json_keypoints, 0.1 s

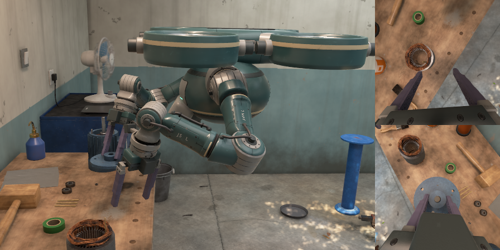R 360 74 195, 25 35 -90, 81 -59 0, 43. L 277 348 179, 24 -19 -95, -80 -59 -8, 80. Camera 201 1247 612, -6 -96 -26, -100 6 2
{"right": {"points": [329.5, 32.3, 303.8, 333.9, 92.6, 195.4, 385.2, 55.5, 195.3]}, "left": {"points": [249.1, 370.5, 293.3, 237.3, 318.3, 174.8, 317.4, 377.6, 182.8]}}

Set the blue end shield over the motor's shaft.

{"right": {"points": [333.2, 8.4, 320.8, 350.9, 63.6, 212.4, 388.6, 25.5, 212.4]}, "left": {"points": [249.2, 370.2, 293.5, 237.4, 318.0, 175.0, 317.5, 377.3, 183.1]}}
